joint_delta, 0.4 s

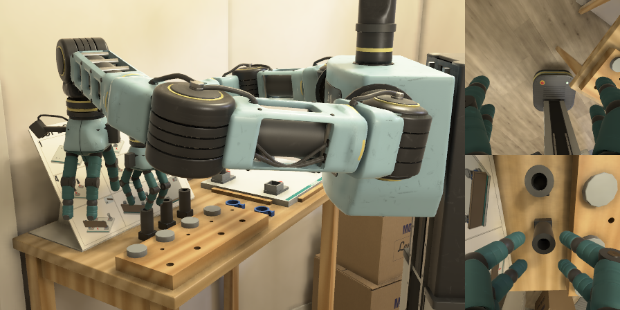R joints 81 50 -88 92 -96 86 74, 512 -243 67, 0 0 -100, -85 52 0, 36, tips 19 -26 131, 19 26 131, -19 26 131, -19 -26 131. L joints 98 31 -85 86 -84 99 -35, 513 123 208, 0 0 -100, 0 -100 0, 112, tips 19 66 131, 19 -66 131, -19 -66 131, -19 66 131. Torso joints 735. Base. Camera 238 944 512, 6 -96 -27, -100 -6 0

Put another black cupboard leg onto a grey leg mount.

R475500490498483468478488t500507499i500492499m500492499r500508499 B500500500
